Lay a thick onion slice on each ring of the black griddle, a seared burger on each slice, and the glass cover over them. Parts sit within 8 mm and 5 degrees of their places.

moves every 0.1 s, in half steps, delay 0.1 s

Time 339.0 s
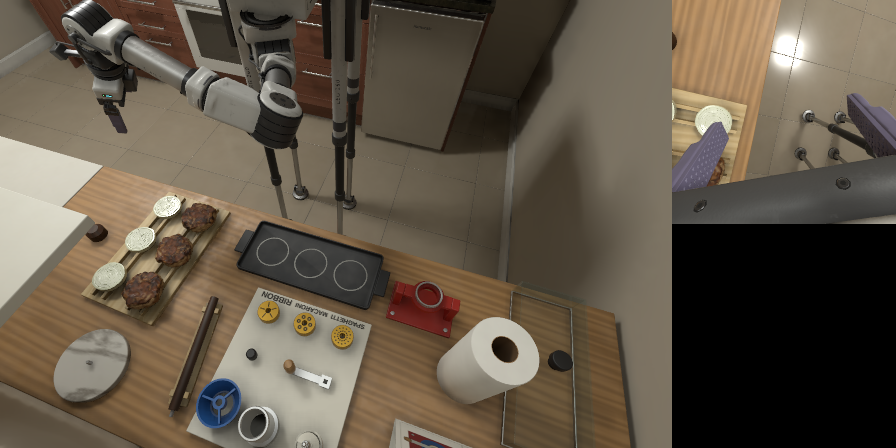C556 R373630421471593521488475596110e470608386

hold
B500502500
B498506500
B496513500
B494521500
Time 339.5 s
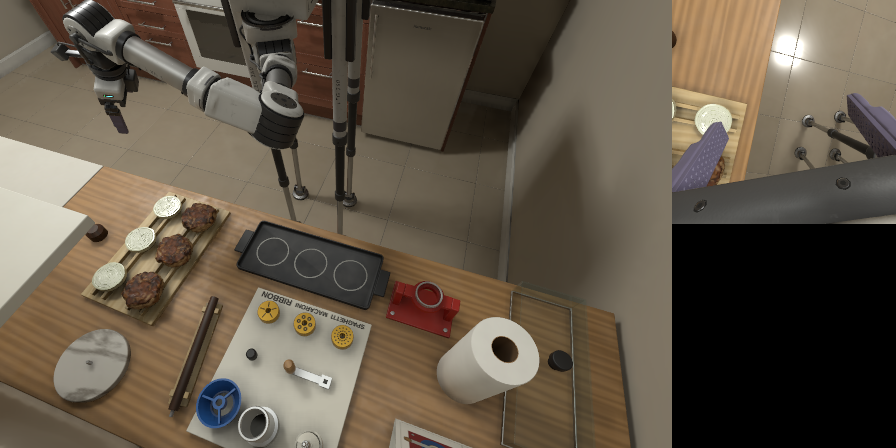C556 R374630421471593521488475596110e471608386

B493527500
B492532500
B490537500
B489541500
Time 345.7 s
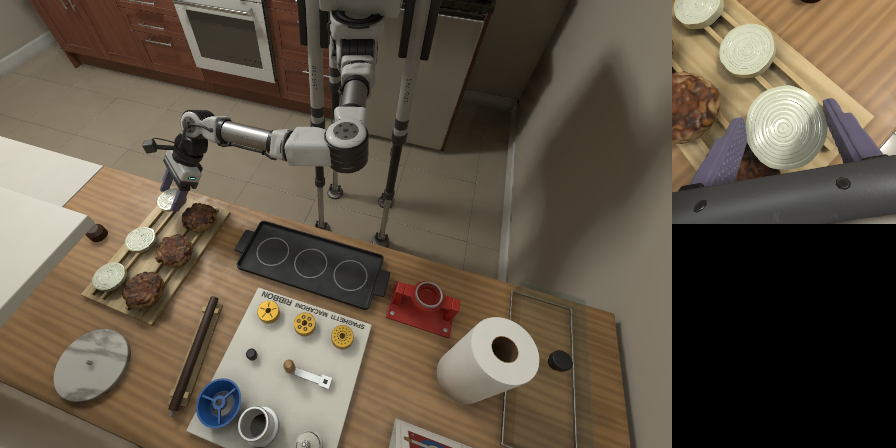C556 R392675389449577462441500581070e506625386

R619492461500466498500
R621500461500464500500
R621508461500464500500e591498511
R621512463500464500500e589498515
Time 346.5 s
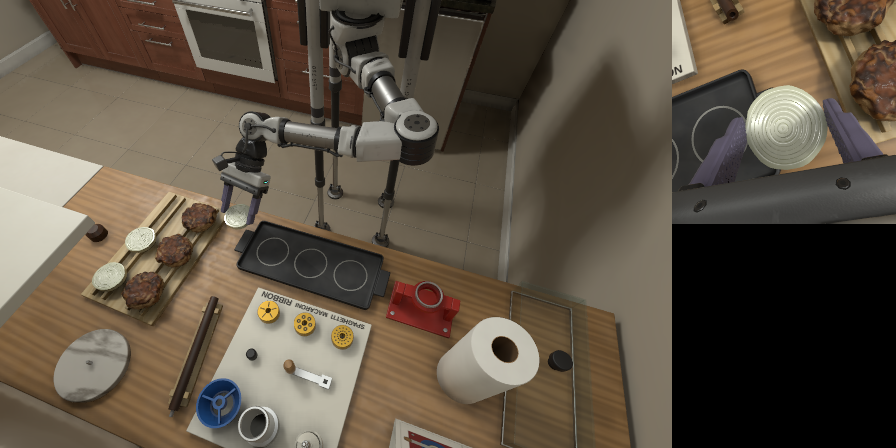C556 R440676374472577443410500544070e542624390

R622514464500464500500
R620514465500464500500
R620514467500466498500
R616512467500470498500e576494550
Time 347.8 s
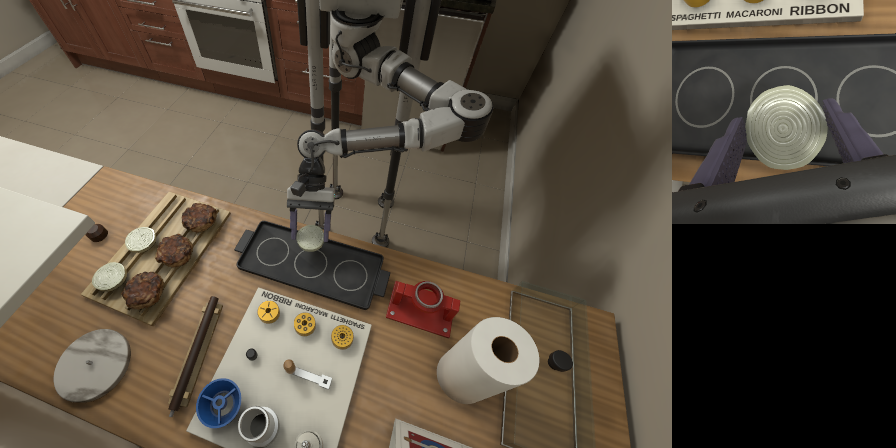C556 R484681362495577437400500508070e576625410

R499528456
R499534456
R499538464
R498538476
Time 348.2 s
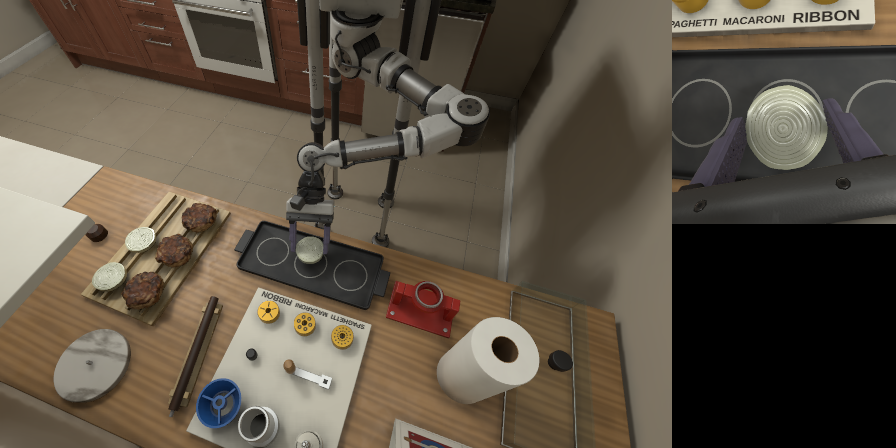C556 R484686354495577437400500508070e574627409

R499532488
R500522494500500500516
R500512500
R500504500
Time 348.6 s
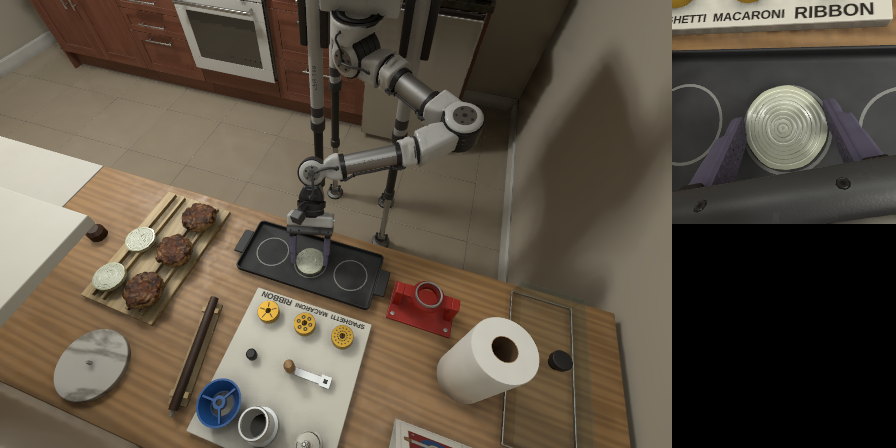C556 R484693351495577437400501508070e573631408

hold
hold
hold
hold
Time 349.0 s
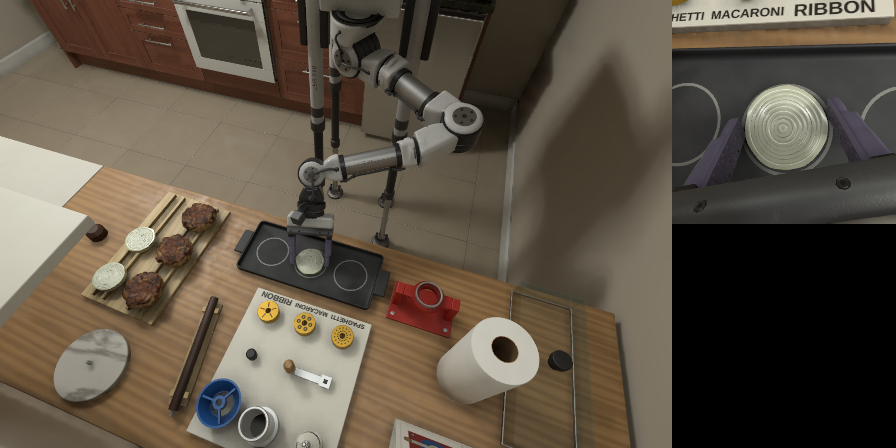C556 R484693351495577437400500508084e573632408

hold
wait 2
R498474500e500482498
R490448503e498468494
R464430507500506500500e481458481
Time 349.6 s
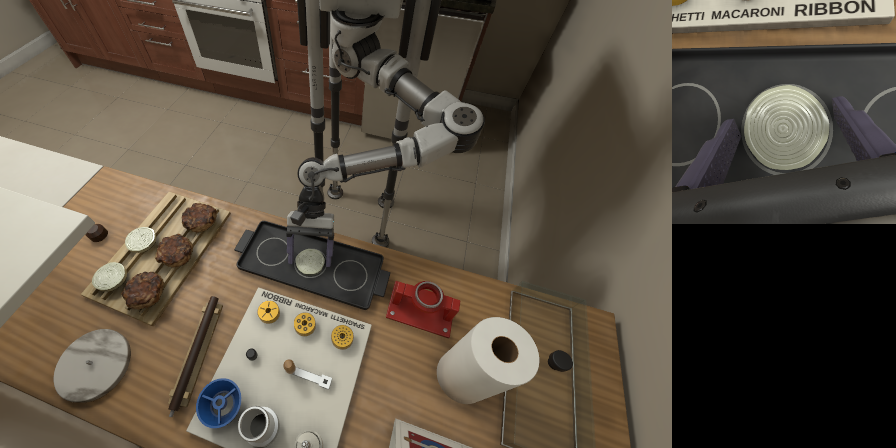C556 R484692351495577437400501508086e573631408

R435434511500514500512e463462469
R409448513500522500500
R393464514500528500500
R385478517500532502500
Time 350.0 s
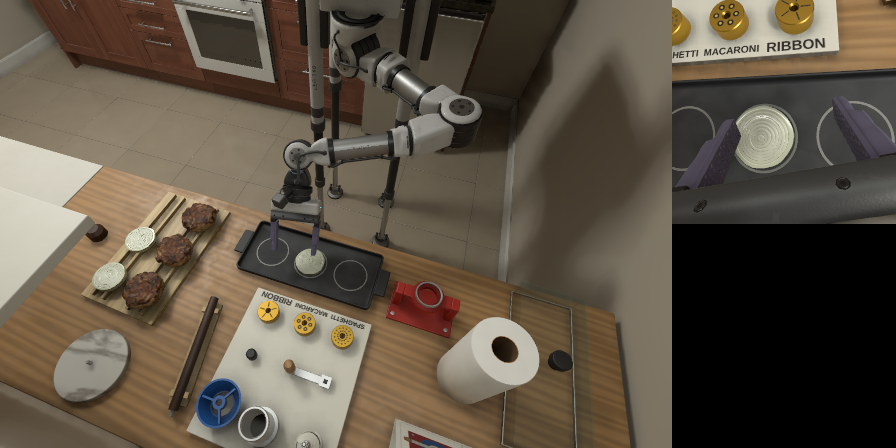C556 R472679353490577437401501516086e567623402

R385486519500534502500
R385492517498534502500
R385494519498534500500e425498466
R383498519500534500500
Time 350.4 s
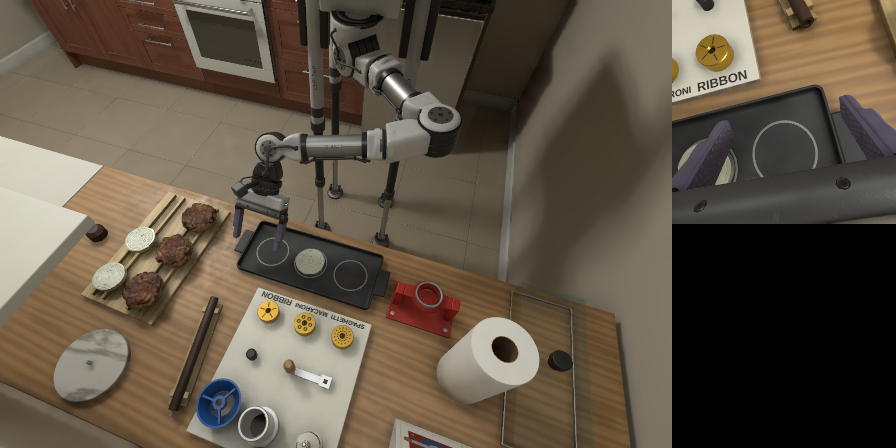C556 R449675356476577441408500538098e553623394

R385498519500534502500
R385500519500534502500e426502476
R385498521498534502500e424498478
R385498521498534500500
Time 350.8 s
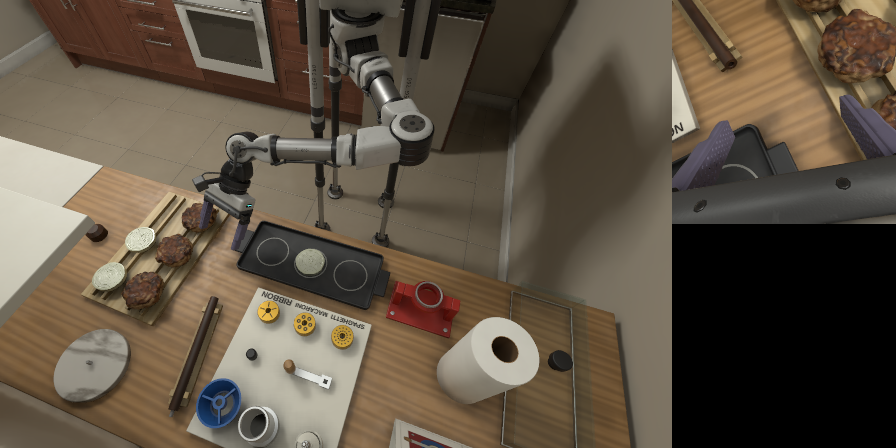C556 R426675359462577448419500559098e538623389

R385498521500534502500
R385496521500532502500
R387498521500532502500
R387498521500532500500
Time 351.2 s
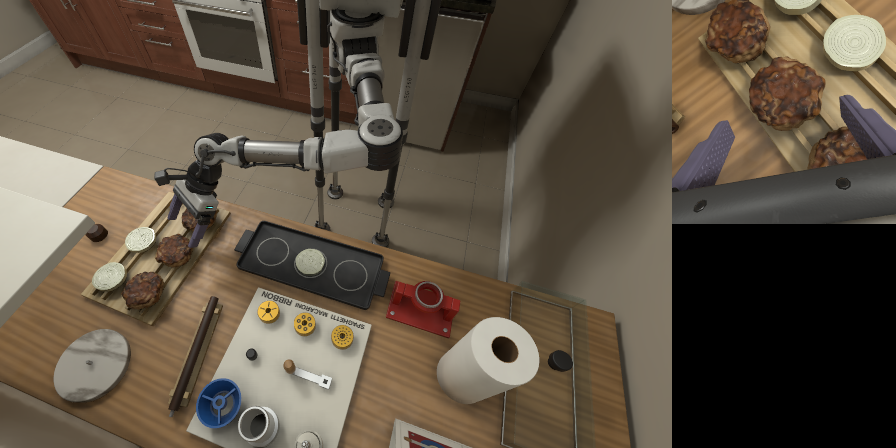C556 R403675364451577458435500576098e521624386

R391498520500528502500
R407496517498518502500
R429498512498510502500
R460498507
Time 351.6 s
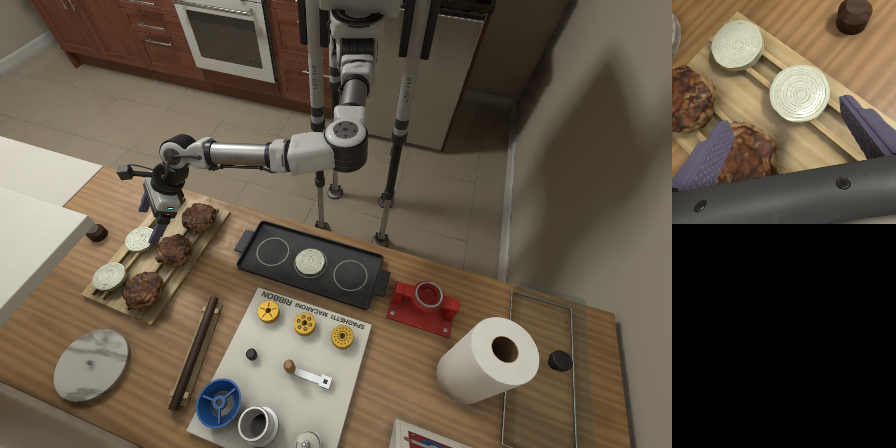C556 R381675367444576468450500587098e504625386

hold
R500500500500500500500
hold
hold
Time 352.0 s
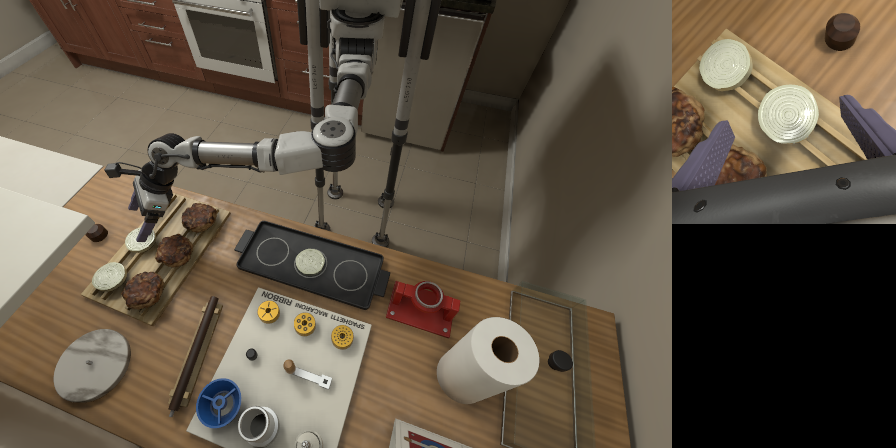C556 R376674368443576469452500588098e499625387

R492518495
R483536489
R479554488e478524506
R481556487e478524506
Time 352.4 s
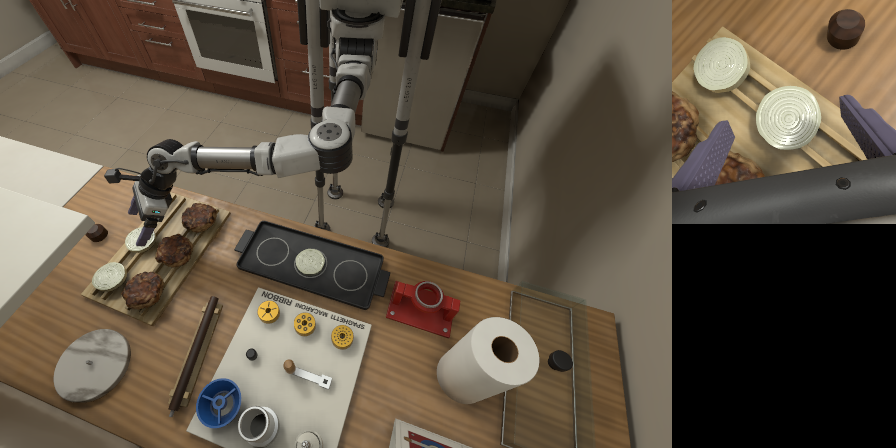C556 R374679367443576469452500588098e497627387

R485550491
R489538493
R494520496
hold
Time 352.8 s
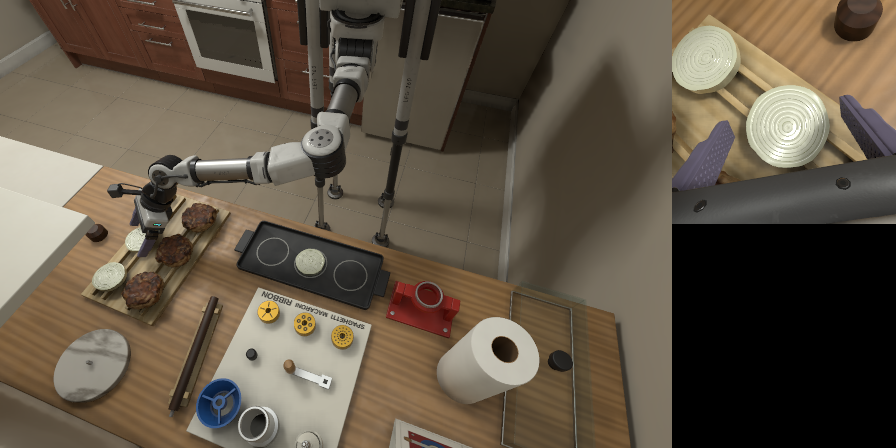C556 R371688365443576469452500588098e494631388

hold
R500500500500500500470
hold
hold
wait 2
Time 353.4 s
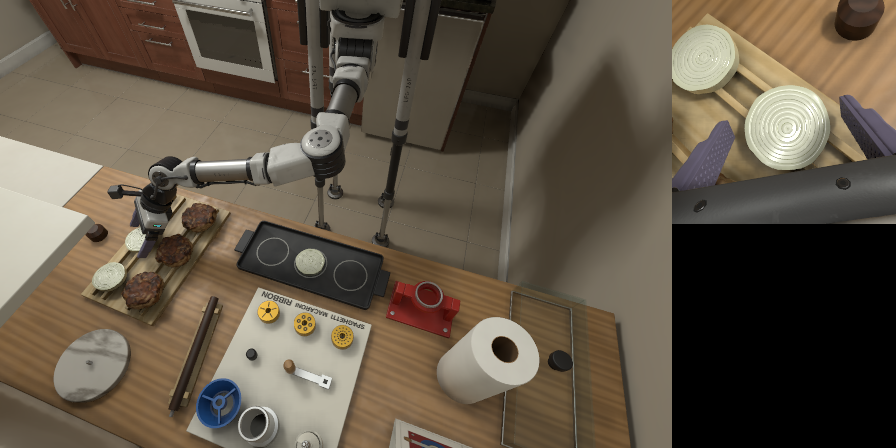C556 R371689365443576469452500588097e493632388

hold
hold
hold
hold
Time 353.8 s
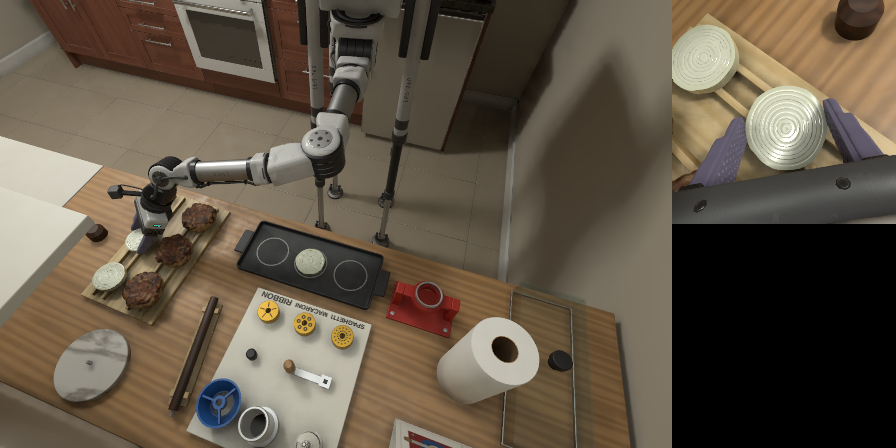C556 R371689365443576469452500588070e493632388

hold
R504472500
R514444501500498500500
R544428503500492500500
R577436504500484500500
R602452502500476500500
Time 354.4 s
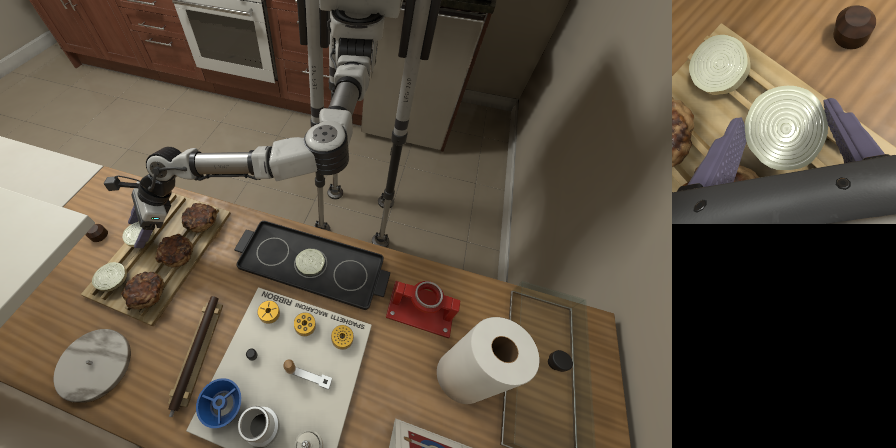C556 R374680366444576468450500587072e497627387

R615472503500470498500
R621488505500466498500e590478497
R623496505502466500500
R625502504502466500500
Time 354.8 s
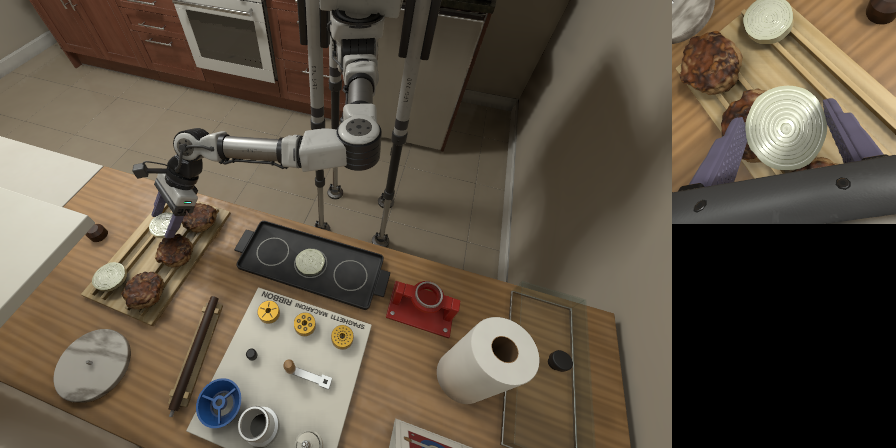C556 R396673366451576457435500576070e514622386

R625504504500466498500
R625506506500466498500
R623508507500466500500
R625514506500466500500e584502522
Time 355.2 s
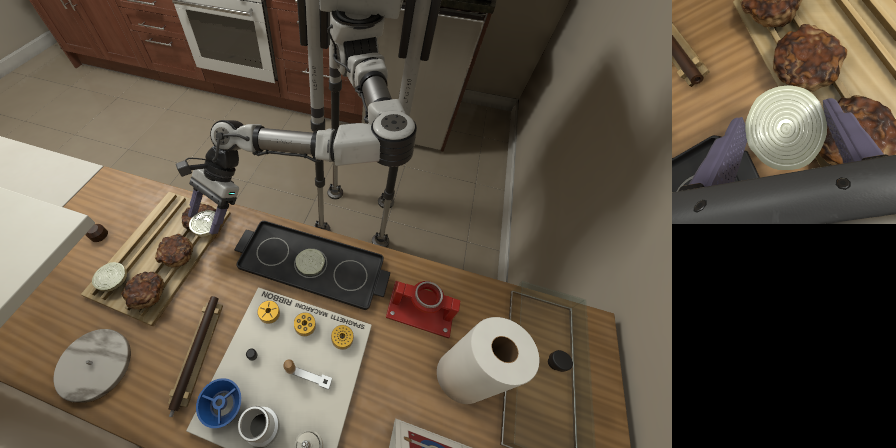C556 R421673368462576447419500559070e532621387

R625518506500466498500e580500526
R623524507502468498500e581506530
R617532507502470498500e577514532
R599530504500478500500e571508533
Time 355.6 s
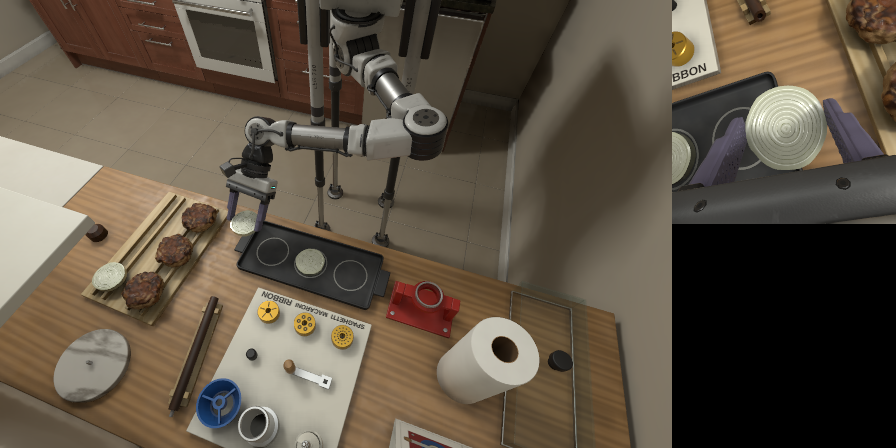C556 R446676369475576440408500539070e549622393

R577528506500486500500
R544516503
hold
hold
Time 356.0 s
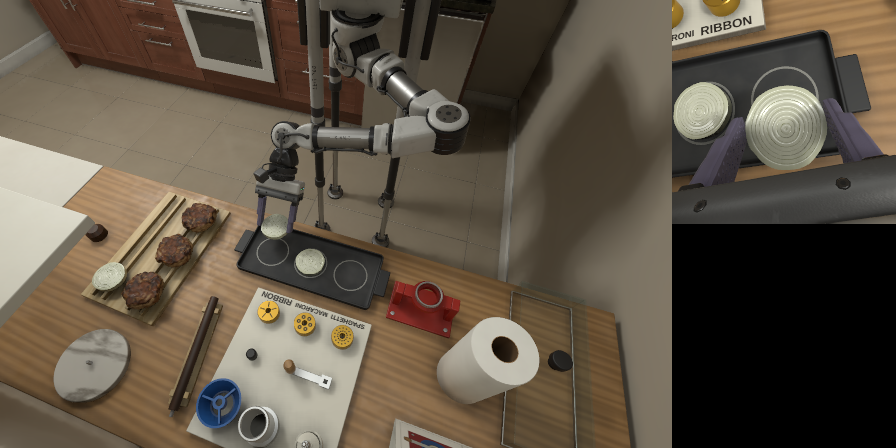C556 R461681370481576438404500528070e561624399

hold
R500500500
R497504492
R492512479
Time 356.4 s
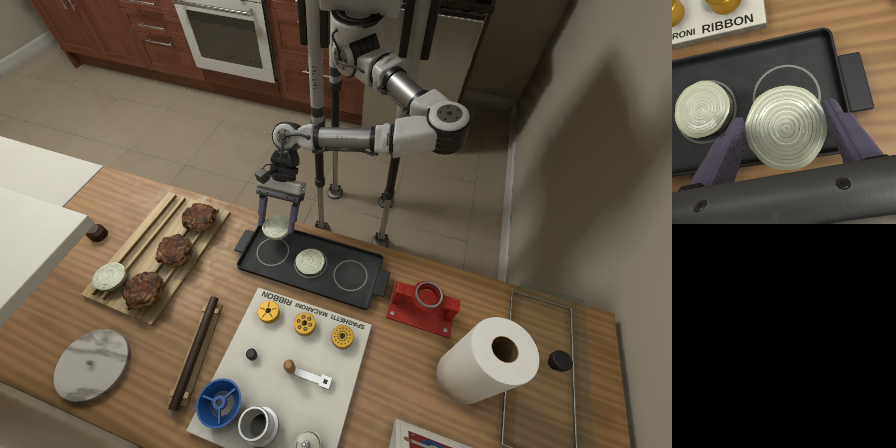C556 R462681370482576438404500528070e561624399

R487522465
R486530455
R487536459
R490540471
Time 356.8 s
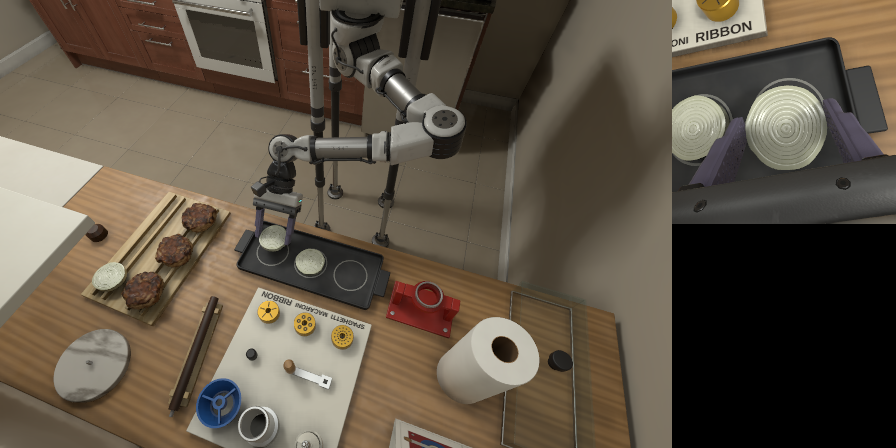C556 R459686363482576438404500528070e559626398

R495536482
R497528492
R500516498498500500516
R500508500
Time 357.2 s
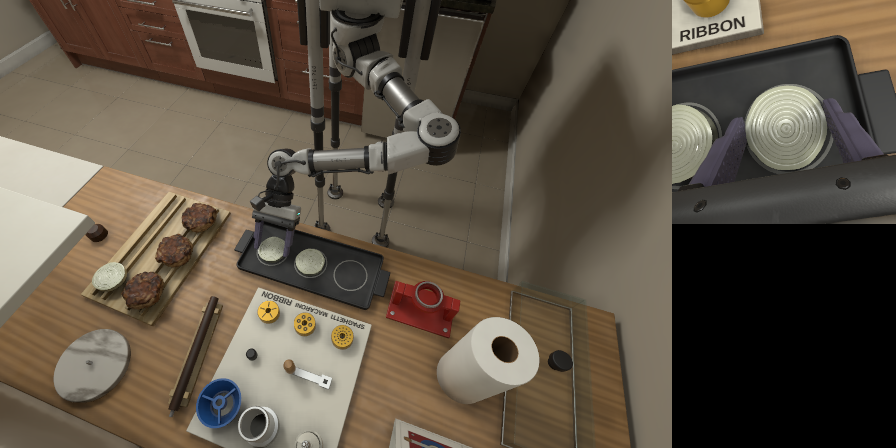C556 R458693360482576438404500528070e557631397

hold
hold
hold
hold
hold
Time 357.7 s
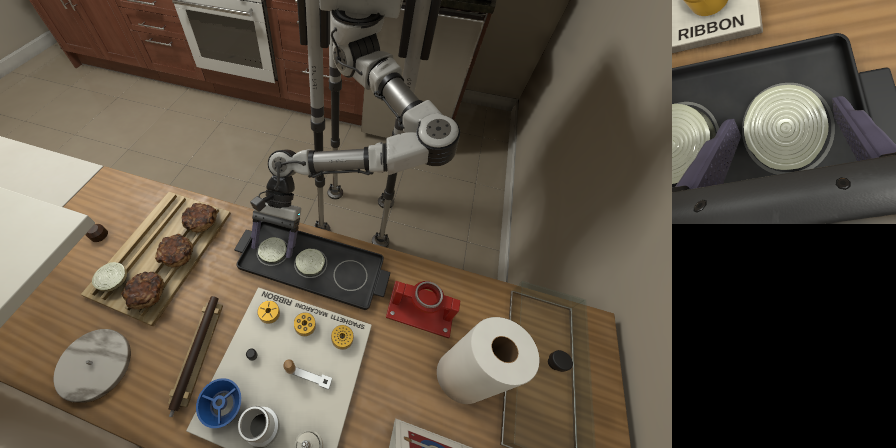C556 R458693360482576438404500528086e557631397

hold
R498476500
R492450499500502500500e498464496
R467430492500508500500
R439430487500514500512
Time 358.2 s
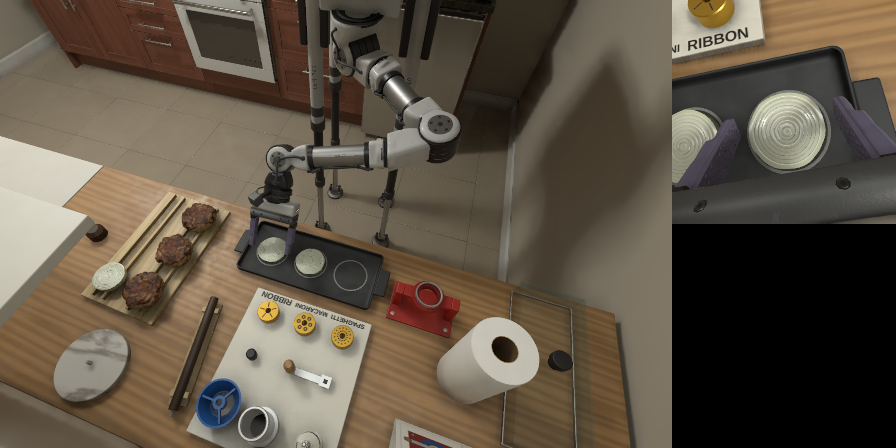C556 R457687359481576438404500529086e557629397

R412446483500522500500
R398464480500528500500
R390478478500532502500
R388486479500534502500
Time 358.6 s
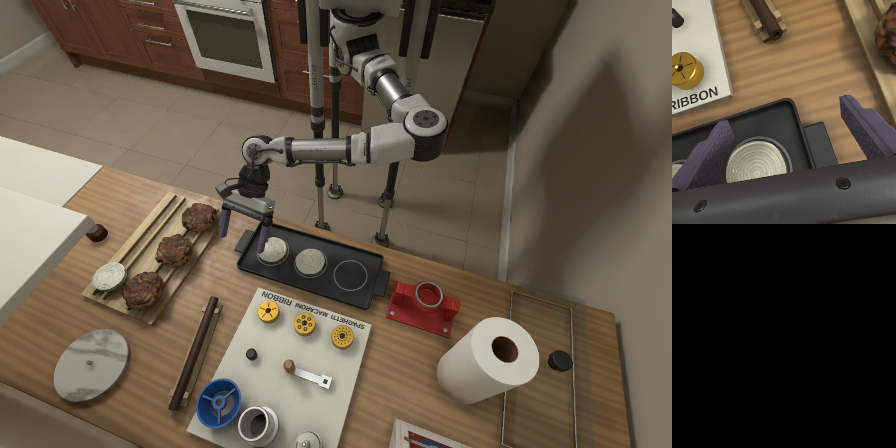C556 R440677356472576442410501544098e547622392

R388492479498534502500
R388496479498534502500
R390496478498532502500
R390496480500532502500
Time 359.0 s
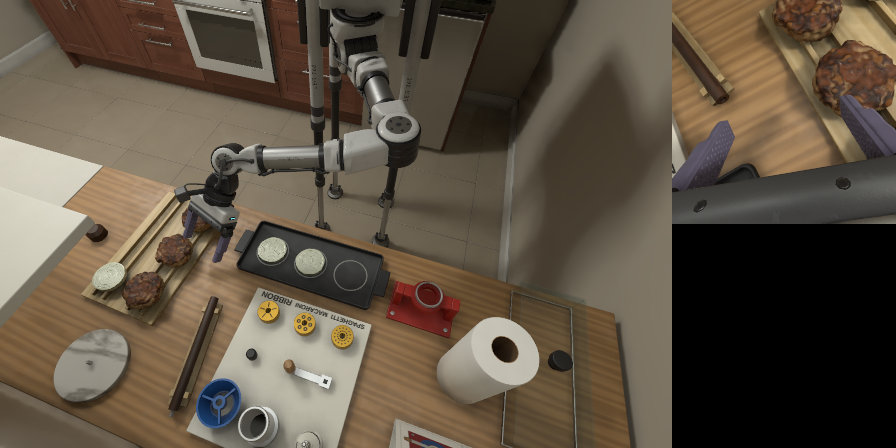C556 R417676351458576450423500564098e533623387

R388498481500534502500e419498490
R388500481498534502500e415500495
R390500478498532502500
R390498480498532502500
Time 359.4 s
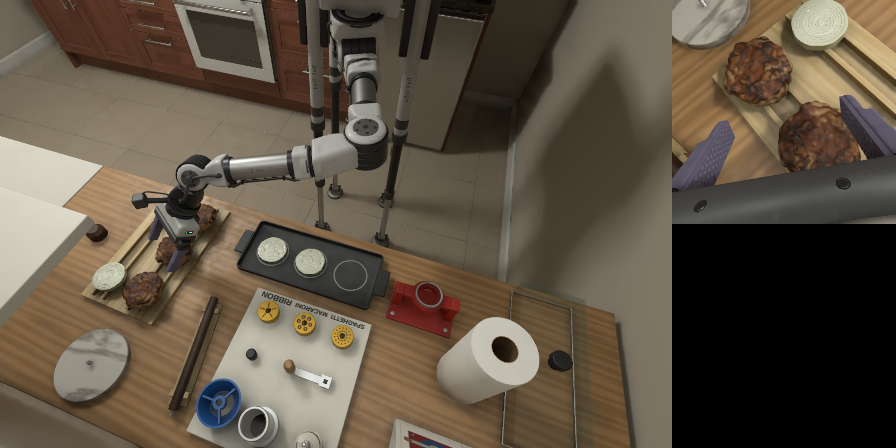C556 R395675347448575460439500580098e516623385

R392498480500532502500
R396500482500528502500
R410500481498520500500
R431500485498510500500
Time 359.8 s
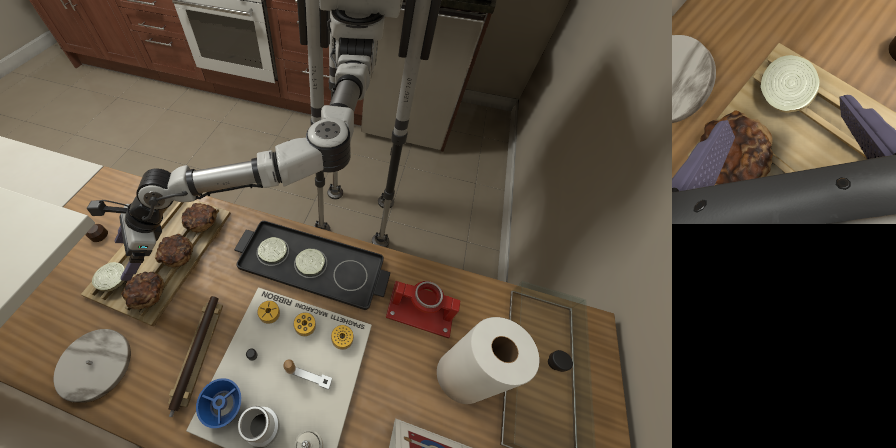C556 R373675343440575472457499590098e496626387

R461502491
hold
hold
hold
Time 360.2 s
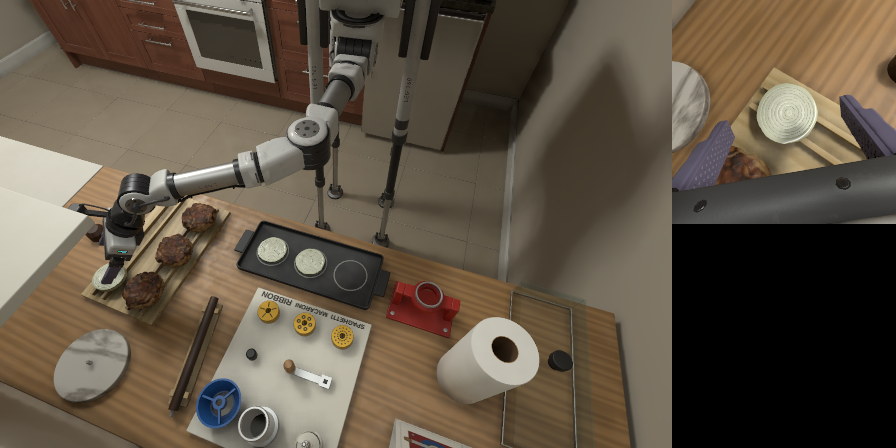C556 R366675342439575473459500591098e485627390

R500500500
R494508496
R485524491
R479542488500502500500
R477554486
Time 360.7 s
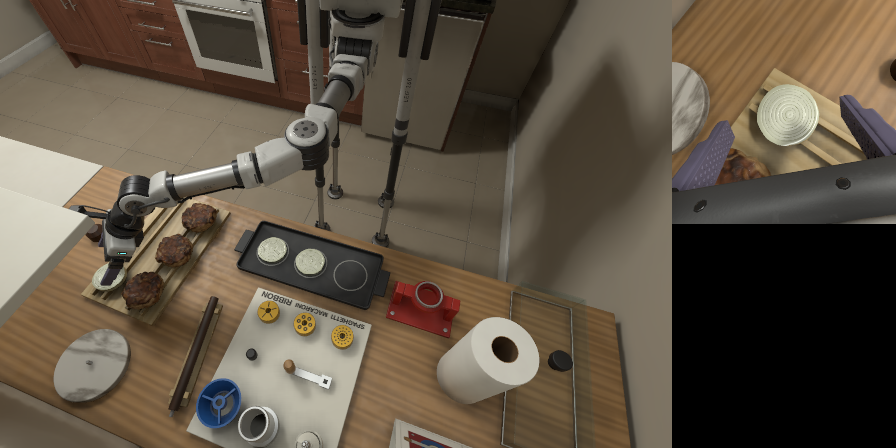C556 R365677341439575473459500591098e484628391

R479552490498500502500
R485544493
R492528495
R496512498
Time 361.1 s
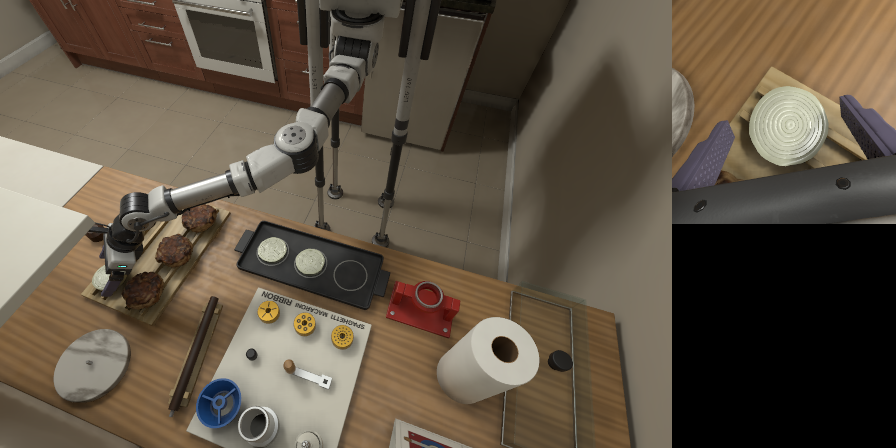C556 R361687339439574473460500592098e477634394

hold
R502500500
R500500500500500500470
hold
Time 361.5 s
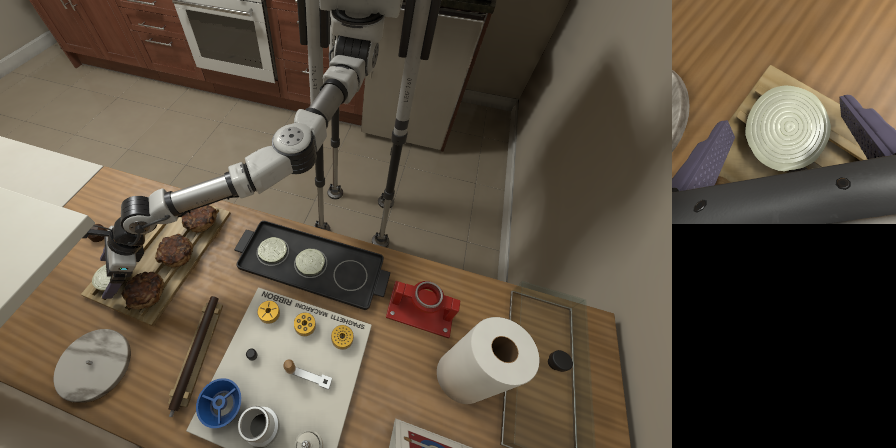C556 R360688338439574473460500592098e477635394

hold
hold
hold
hold
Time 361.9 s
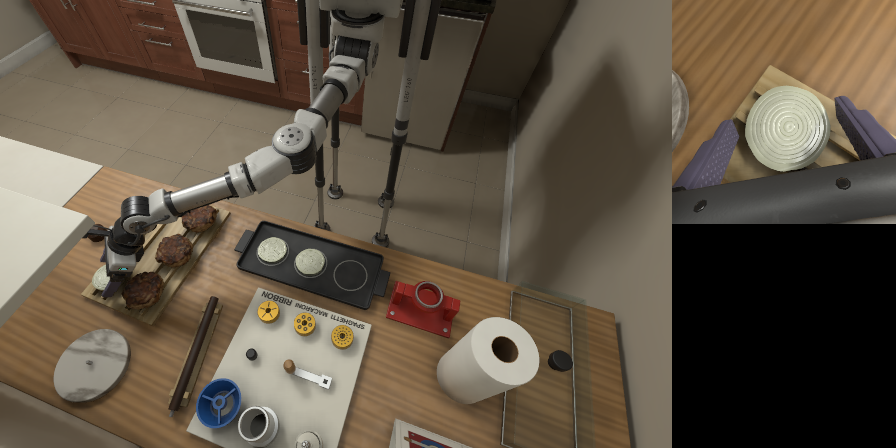C556 R360688339439574473460500592083e476635395

hold
hold
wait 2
R506474500
R518448501
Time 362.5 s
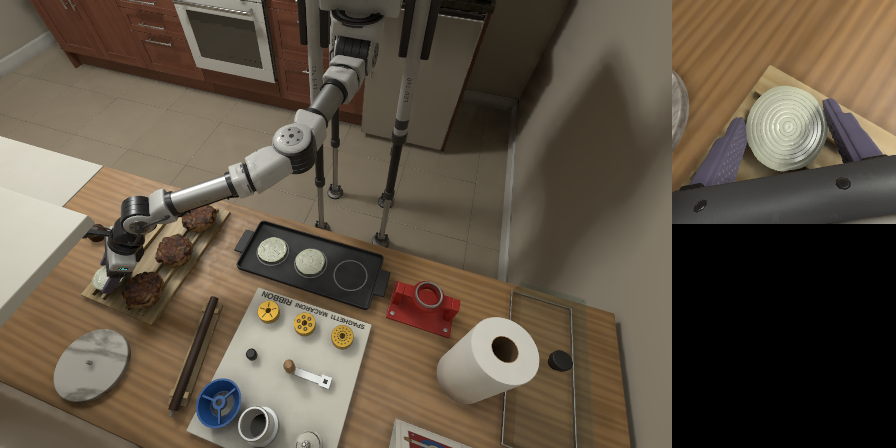C556 R360688339439574473460500592070e476635395

R548434504500496500500
R579442508500490500500
R605458508500482500500
R613472509500478500500
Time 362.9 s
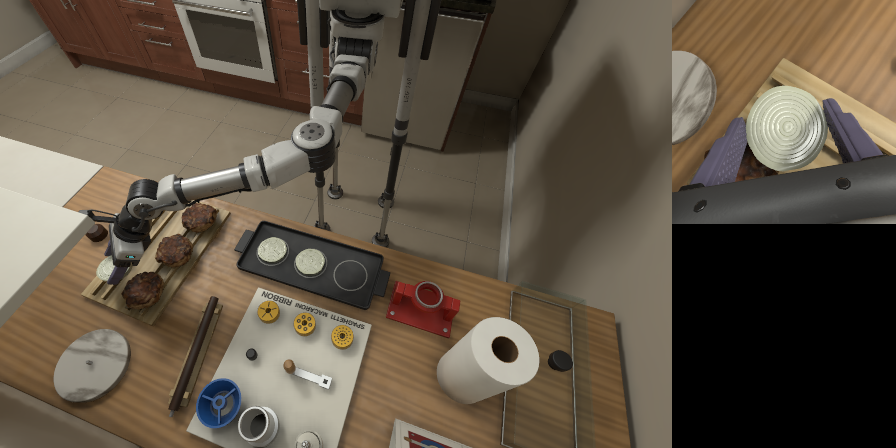C556 R372676339440574470455500590070e488628389

R617484509502474498500
R619492509502472498500
R621498509502470500500
R621502509500470500500
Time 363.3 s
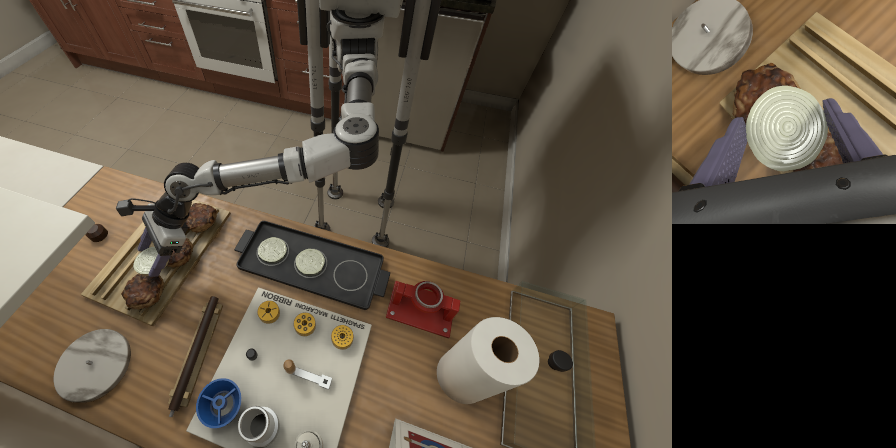C556 R395673342447574460440500580070e511622386

R619506509500472500500
R619510509500472498500
R621510509502470498500
R621510509502470500500e588494523
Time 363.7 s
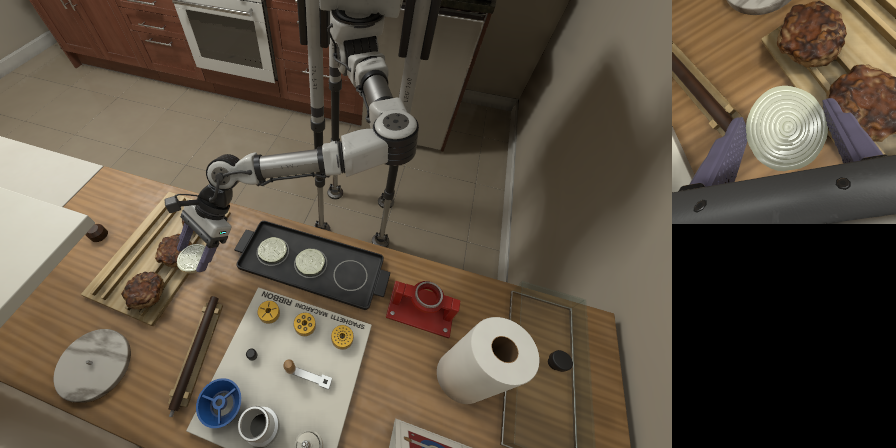C556 R419674343456574450425501566070e531621387

R621510511500470500500
R621512511500472498500
R621510511500472498500
R621510509500470500500
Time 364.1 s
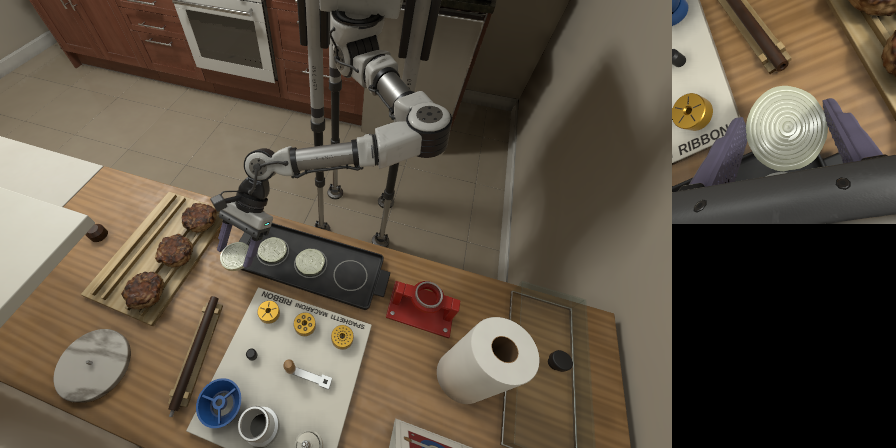C556 R443676346467574442414500550070e549620393

R621510509500470500500e578502544
R621510509500470500500e576498548
R621510511500472498500e574496552
R619508513500472500500e575500558
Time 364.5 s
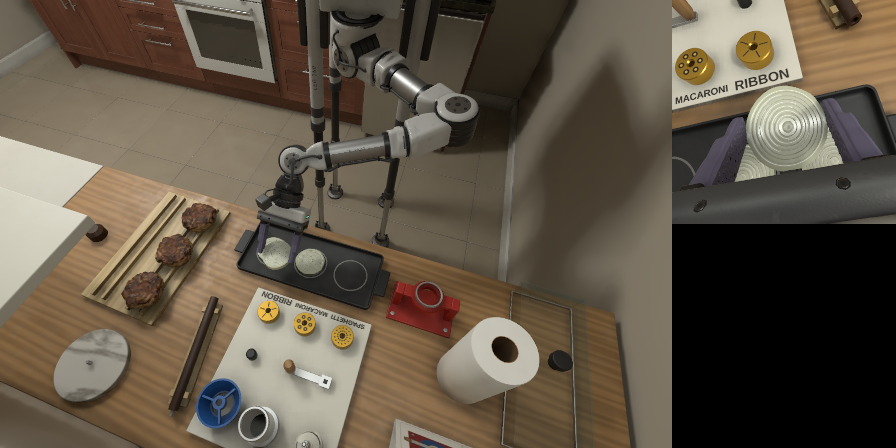C556 R468678348479574436405500531070e565621402

R619510513502470500500e571500561
R619510511502470500500
R619510511500474498500
R615510511500480498500
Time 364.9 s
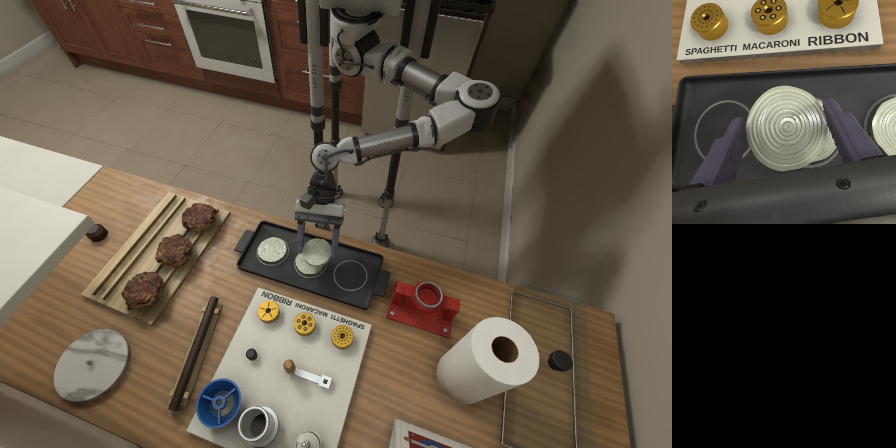C556 R492680351492574434401500512070e580621414

R599508510500486500500e556490574
R577506508e541492563
R544504505e523492538
Re509498515
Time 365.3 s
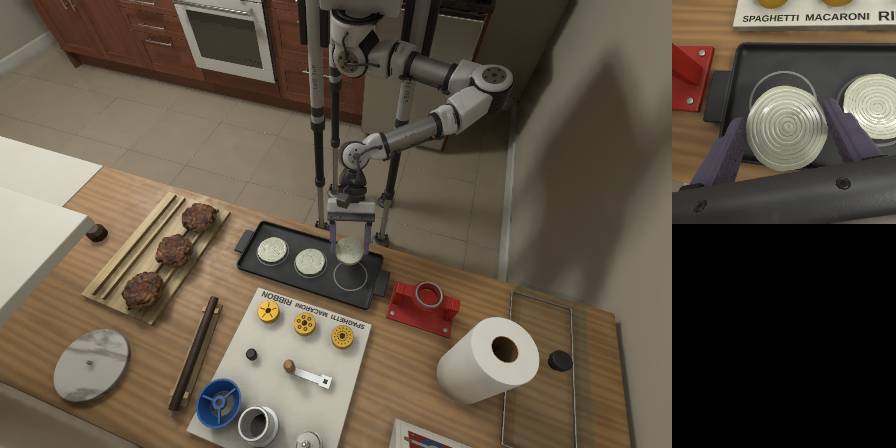C556 R510681353497574433400500504070e591620428

hold
hold
hold
hold
R497506486
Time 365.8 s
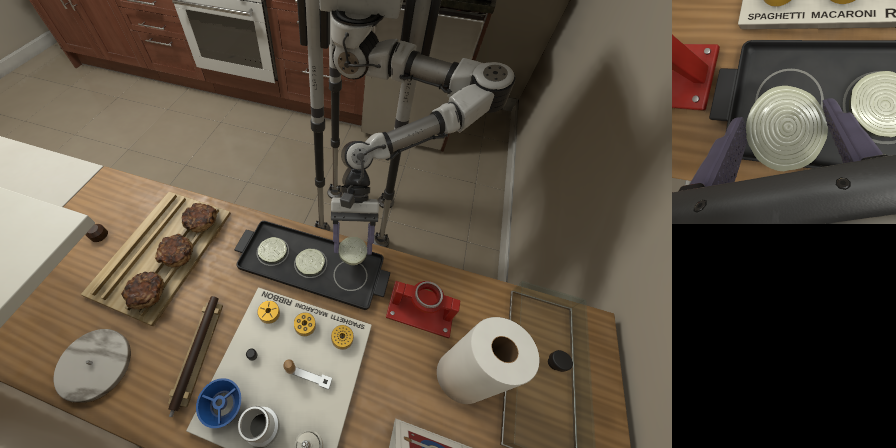C556 R511681353497574433400500504070e592620430

R496514470500498500500
R495526458
R495534456
R495538464
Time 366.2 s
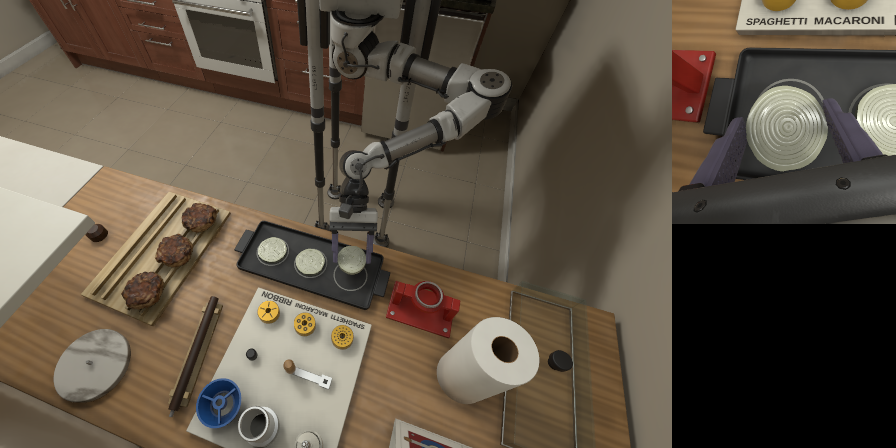C556 R510685347498574433400500503070e590622427

R496538478
R499530488
R500522496500500500517
hold
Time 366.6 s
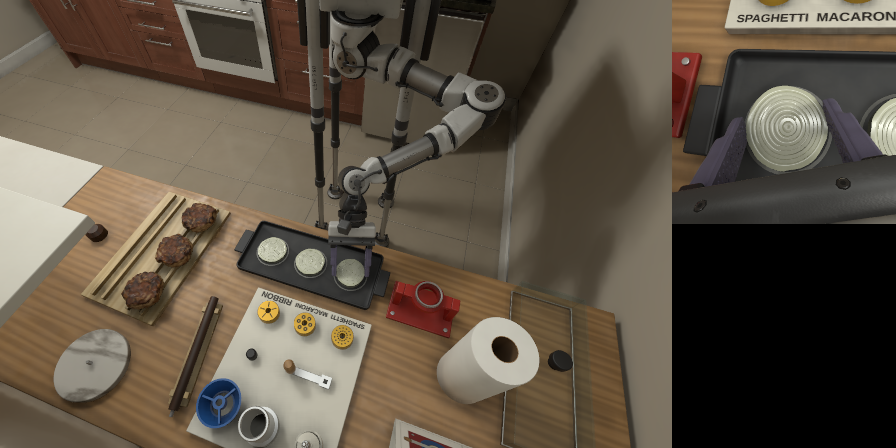C556 R510692342498574433400500503070e588628424

R500504500
hold
hold
hold
R494472502e496476494
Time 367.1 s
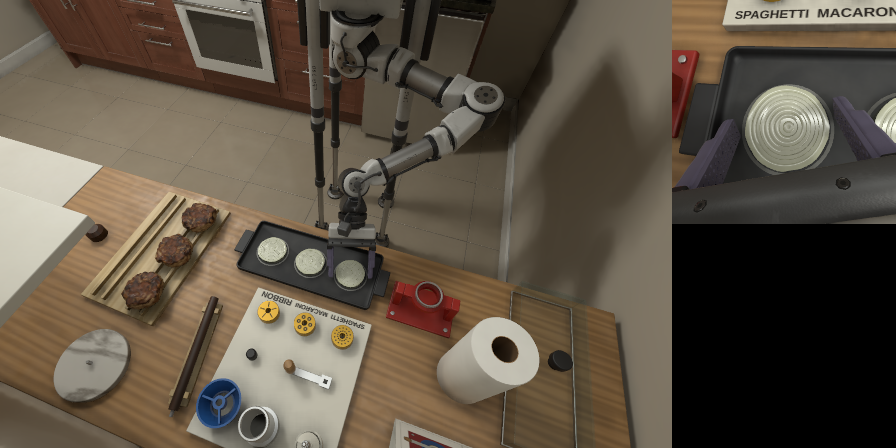C556 R510693342498574433400500503087e588629424

R483446507e497460492
R450436522500508500500
R417452537502516500524
R395466544502522498500e462480453
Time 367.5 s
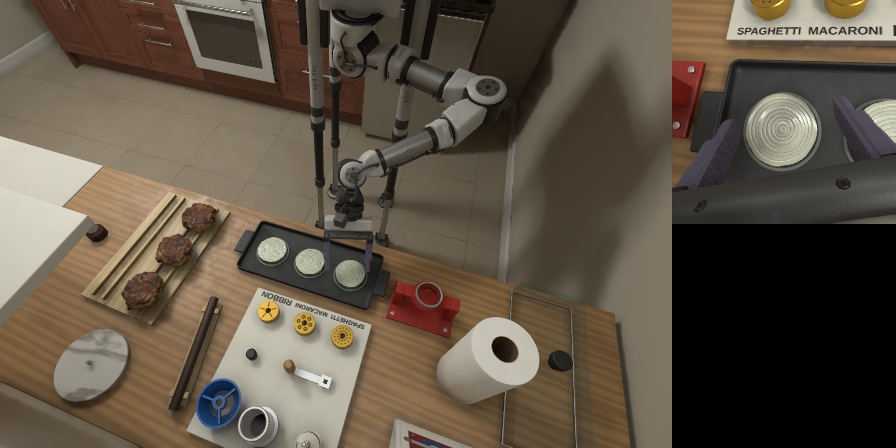C556 R506685344497574433400500505087e587623422

R389478547502526498500e456486449
R385484549502530500500e452488450
R386490551502532500500
R385490549502532500500
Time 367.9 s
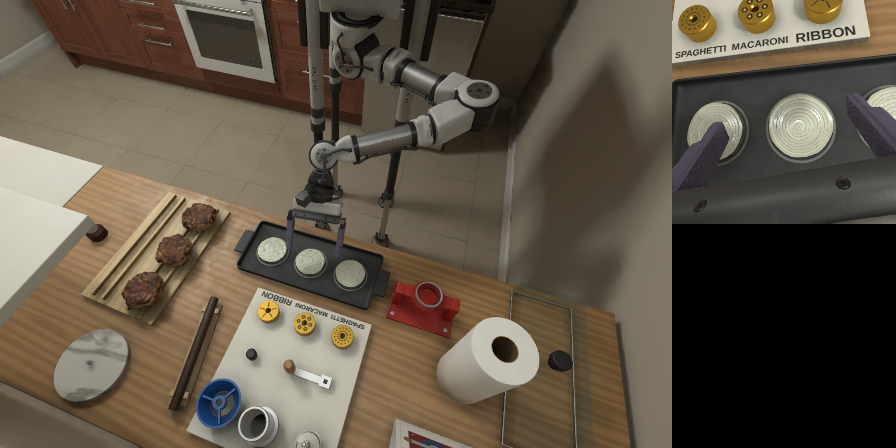C556 R484680353486575436402501522110e578620412

R386492551504530500500
R386490551504530500500e430494447
R386490551502530500500e426490450
R386490551502532500500
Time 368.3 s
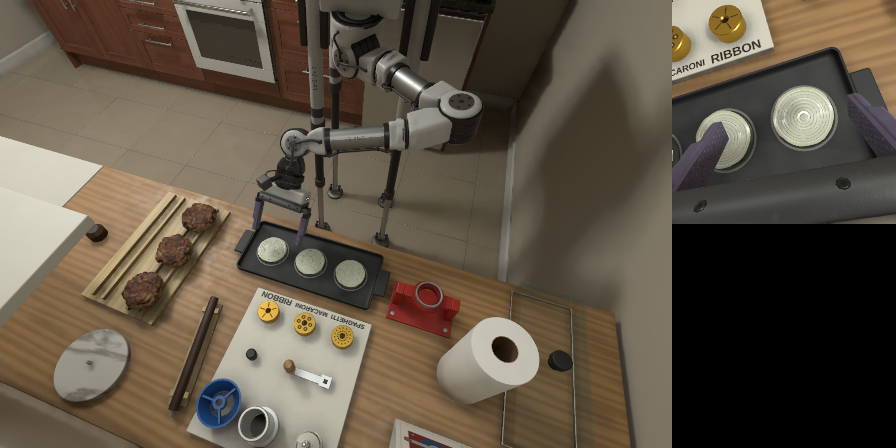C556 R461677363473577442409501542110e565620402

R388492551502532500500
R388488551502530500500
R388490553502530500500
R388490553502530500500e407494469
